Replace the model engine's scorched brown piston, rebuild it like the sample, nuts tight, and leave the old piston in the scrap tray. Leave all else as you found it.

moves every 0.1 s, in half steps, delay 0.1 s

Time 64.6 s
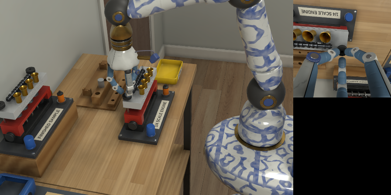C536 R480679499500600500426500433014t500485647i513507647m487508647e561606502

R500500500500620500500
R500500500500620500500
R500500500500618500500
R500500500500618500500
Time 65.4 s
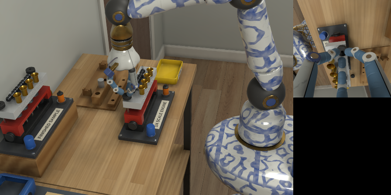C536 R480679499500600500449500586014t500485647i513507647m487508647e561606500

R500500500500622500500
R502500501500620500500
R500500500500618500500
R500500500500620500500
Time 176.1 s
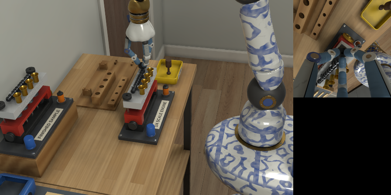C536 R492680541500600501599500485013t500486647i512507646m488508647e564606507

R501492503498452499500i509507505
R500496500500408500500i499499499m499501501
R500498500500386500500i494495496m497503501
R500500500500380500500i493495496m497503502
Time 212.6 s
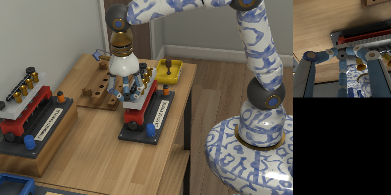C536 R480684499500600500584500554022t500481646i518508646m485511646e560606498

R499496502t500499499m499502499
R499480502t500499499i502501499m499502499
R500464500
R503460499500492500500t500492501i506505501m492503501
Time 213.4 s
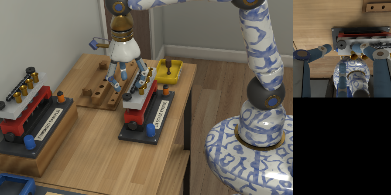C536 R482670499500600500568500573058t500463647i533518646m470519646e562606499

R564434516501404498500t500482500i517510500m483509500
R578442519501404498500t500482500i516510500m483509500
R583448519501406498500t500482500i516509500m484509500
R578454519499414497500t500482500i516509500m484509500
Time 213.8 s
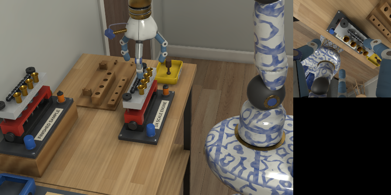C536 R496657503499600500505500600105t500439647i553531647m448530647e575603501

R572458518499422497500t500486500i516509500m484509500
R553470515501442498500t500490500m488507500e545502513
R534480509501464498500t500493499
R514492503499482497500m499501500
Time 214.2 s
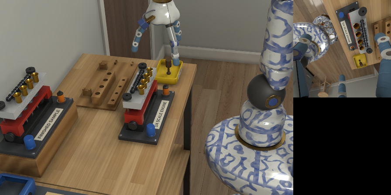C536 R509649507499600500456499590142t500421647i571541647m429541647e588603503

hold
hold
hold
hold
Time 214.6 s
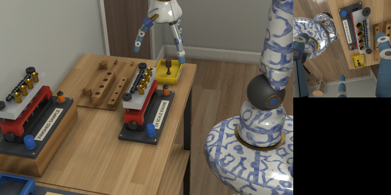C536 R510648507500600500452500588142t500418646i571541647m430541647e589603504

hold
hold
hold
hold
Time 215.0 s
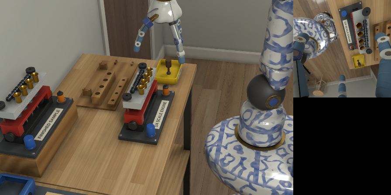C536 R510648507500600500452500588142t500418646i571541647m429541647e589603504

hold
hold
hold
hold
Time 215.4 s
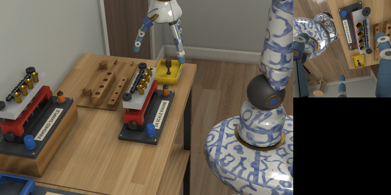C536 R510648507500600500452500588142t500418646i571541647m429541647e589603504

done
